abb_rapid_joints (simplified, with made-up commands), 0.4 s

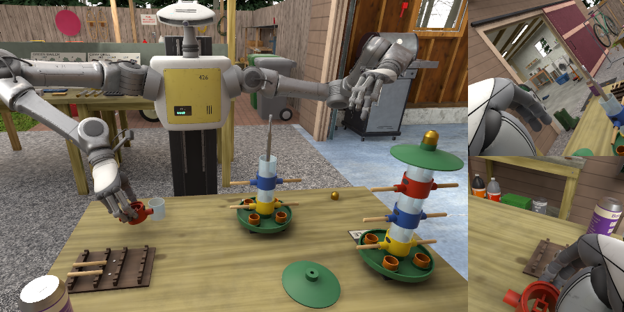R joints 81 80 -110 132 15 -37 126, 564 -202 69, 3 42 -90, 100 -7 0, 46, tips 13 17 134, 26 80 135, 7 80 135, -11 43 69. L joints 14 78 22 106 123 -69 -30, 552 433 313, 29 -40 -87, -51 70 -50, 66, tips 12 -10 134, 25 -92 136, 7 -92 135, -11 -44 72. Torso joints 574. Base. Camera 1238 -66 513, -89 19 -41, 20 98 1
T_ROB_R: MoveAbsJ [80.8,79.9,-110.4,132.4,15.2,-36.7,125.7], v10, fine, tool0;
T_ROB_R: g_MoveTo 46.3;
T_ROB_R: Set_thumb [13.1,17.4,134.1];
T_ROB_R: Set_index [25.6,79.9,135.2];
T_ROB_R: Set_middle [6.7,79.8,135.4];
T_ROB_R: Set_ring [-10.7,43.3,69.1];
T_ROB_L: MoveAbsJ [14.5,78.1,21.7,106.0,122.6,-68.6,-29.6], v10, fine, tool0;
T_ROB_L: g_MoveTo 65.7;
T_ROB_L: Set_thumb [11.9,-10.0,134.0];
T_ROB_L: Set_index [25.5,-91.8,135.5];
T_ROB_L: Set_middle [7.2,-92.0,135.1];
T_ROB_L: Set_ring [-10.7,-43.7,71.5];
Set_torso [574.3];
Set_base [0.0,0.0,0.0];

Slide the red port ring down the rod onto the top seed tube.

T_ROB_R: MoveAbsJ [94.9,73.9,-109.5,137.1,30.7,-45.1,125.7], v300, fine, tool0;
T_ROB_R: g_MoveTo 30.6;
T_ROB_R: Set_thumb [14.9,44.2,128.1];
T_ROB_R: Set_index [24.6,65.8,133.2];
T_ROB_R: Set_middle [6.6,65.7,131.3];
T_ROB_R: Set_ring [-10.7,43.3,65.3];
T_ROB_L: MoveAbsJ [14.5,78.1,21.8,105.9,122.7,-68.7,-29.6], v10, fine, tool0;
T_ROB_L: g_MoveTo 66.2;
T_ROB_L: Set_thumb [12.0,-10.1,134.0];
T_ROB_L: Set_index [25.4,-92.0,135.5];
T_ROB_L: Set_middle [7.2,-92.2,135.2];
T_ROB_L: Set_ring [-10.7,-43.6,70.8];
Set_torso [573.4];
Set_base [0.0,-0.1,0.0];
